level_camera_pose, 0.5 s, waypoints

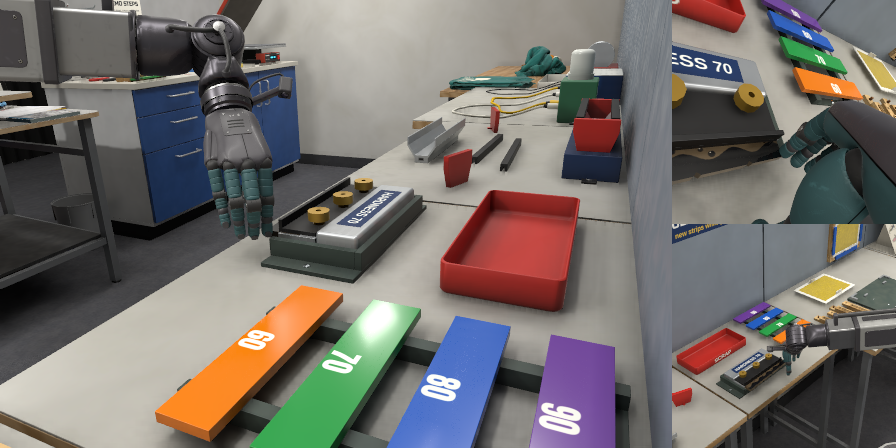R -109 222 630, 0 100 0, 32 0 -95, 60, tips 15 10 122, 20 86 123, 4 85 123, -12 86 120, -28 86 105. Base. Camera 262, -1 35 94, 100 4 0
R473555408500600500532500405060t500500500i500500500m500500500r500500500l500500500 B500500500

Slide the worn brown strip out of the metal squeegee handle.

R469555413500600500527500404060t500499500i502498500m500499500r500501500l500501500
